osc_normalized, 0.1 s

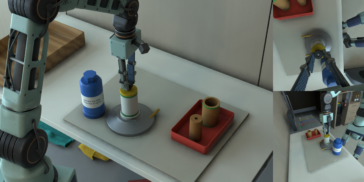R 462 -152 189, 0 1 -100, -97 24 0, 29. Base. Camera -664 -538 1116, 74 23 -63, 27 -96 -4

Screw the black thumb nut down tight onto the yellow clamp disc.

[0.000, 0.003, 0.000, -0.004, 0.003, -0.341, 1.00, 0.000, 0.000, 0.000]
